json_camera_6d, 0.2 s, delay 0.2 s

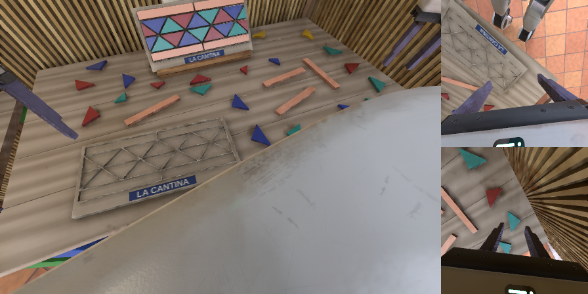R 572 -270 550, 0 52 85, 95 26 -15, 58. L -299 29 272, 0 51 86, -40 79 -47, 128. Base. Camera 1271, 0 -52 -86
{"right": {"position": [0.572, -0.270, 0.550], "rotation": [0.298, -0.814, 0.498, 0.955, 0.255, -0.154], "gripper": 0.058}, "left": {"position": [-0.299, 0.029, 0.272], "rotation": [0.917, 0.339, -0.208, -0.398, 0.788, -0.471], "gripper": 0.128}, "base": [0.000, 0.000, 0.000]}

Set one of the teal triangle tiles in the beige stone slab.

{"right": {"position": [0.573, -0.258, 0.569], "rotation": [0.080, -0.853, 0.515, 0.997, 0.069, -0.040], "gripper": 0.058}, "left": {"position": [-0.390, 0.057, 0.295], "rotation": [0.993, 0.102, -0.065, -0.121, 0.848, -0.516], "gripper": 0.128}, "base": [0.000, 0.000, 0.000]}
